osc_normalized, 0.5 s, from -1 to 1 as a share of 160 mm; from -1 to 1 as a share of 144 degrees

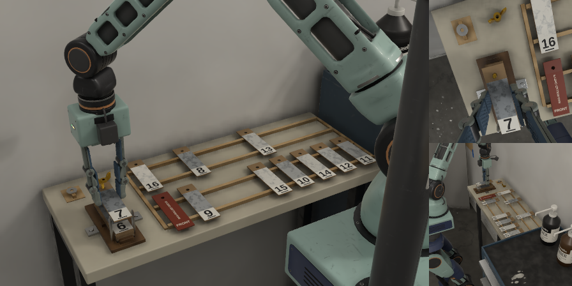R 465 318 77, 0 0 -100, 0 -100 0, 35. Base. Camera -452 579 738, 76 -41 -51, -48 -88 -1

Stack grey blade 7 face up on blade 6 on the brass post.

[0.001, 0.001, -0.181, 0.000, 0.000, 0.000, 0.63, 0.000, 0.000, 0.000]
